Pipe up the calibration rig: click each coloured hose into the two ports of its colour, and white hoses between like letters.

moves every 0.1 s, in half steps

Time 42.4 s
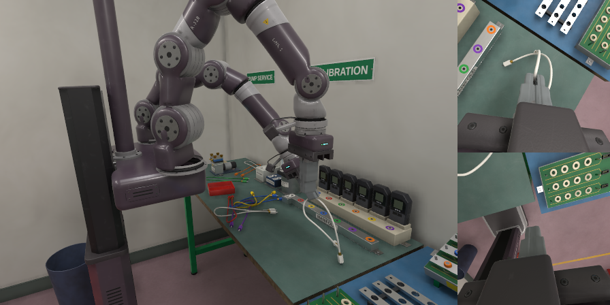C514 R536560390500600500533500405000e491451404 L554590438539584463431500427004e484491477

L443566475495506496500
L443564475496504494500
L439566474497504497500
L439566476
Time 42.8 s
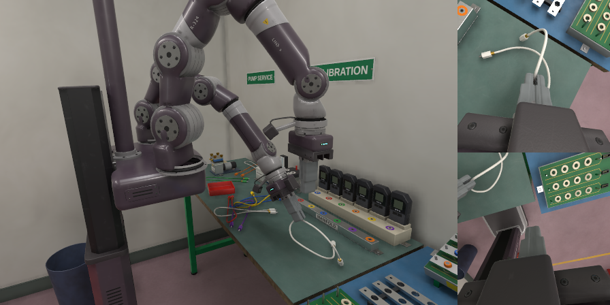C514 R536560390500600500532500405000e491451404 L542604432540582460429500429004e476504475

L439566476498502499500
L441564474
L441566474
L442566477
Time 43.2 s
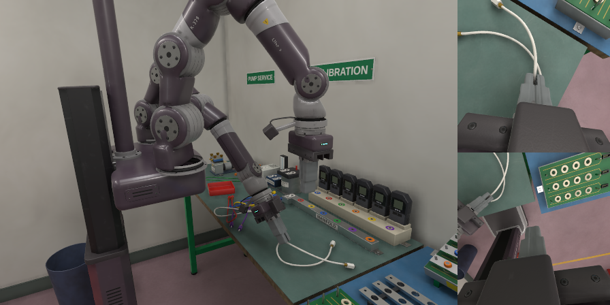C514 R536560390500600500533500405000e491451404 L529619426540582459429500430004e467517473

Re500500500 L446568478e467562491
Re501500498 L461554485e480548491
L477540493
L489522496
